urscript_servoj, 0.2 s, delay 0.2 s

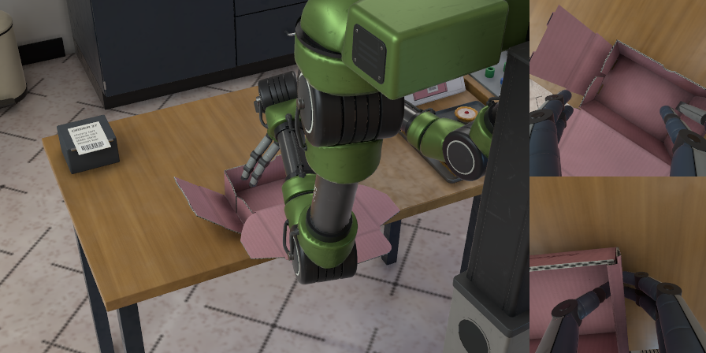R joints -7 20 72 38 -82 99, 598 -94 823, 3 -2 -100, -10 -100 2, 3, tips 0 -9 142, 12 11 145, -12 12 145. L joints -18 9 105 17 -83 125, 558 68 939, 21 21 -95, 34 -93 -13, 122, tips 0 69 147, 12 -71 147, -12 -70 147. Torso joints 676. Base. Camera -667 764 2009, 69 -38 -62, -49 -87 -1
servoj([-0.1218, 0.3456, 1.2507, 0.6617, -1.4295, 1.7357]) # right
rq_move(248) # right
set_thumb([0.000, -0.009, 0.142]) # right
set_index([0.012, 0.011, 0.145]) # right
set_middle([-0.012, 0.012, 0.145]) # right
servoj([-0.3198, 0.1644, 1.8344, 0.3006, -1.4529, 2.1753]) # left
rq_move(8) # left
set_thumb([0.000, 0.069, 0.147]) # left
set_index([0.012, -0.071, 0.147]) # left
set_middle([-0.012, -0.070, 0.147]) # left
set_torso([0.676])
set_base([0.000, 0.000, 0.0000])

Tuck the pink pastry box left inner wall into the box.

servoj([-0.1206, 0.3459, 1.2444, 0.6615, -1.4267, 1.7317]) # right
rq_move(254) # right
set_thumb([0.000, 0.004, 0.137]) # right
set_index([0.012, -0.008, 0.135]) # right
set_middle([-0.012, -0.004, 0.137]) # right
servoj([-0.3962, 0.0932, 1.9299, 0.3205, -1.5125, 1.9131]) # left
rq_move(17) # left
set_thumb([0.000, 0.069, 0.146]) # left
set_index([0.012, -0.069, 0.147]) # left
set_middle([-0.012, -0.069, 0.147]) # left
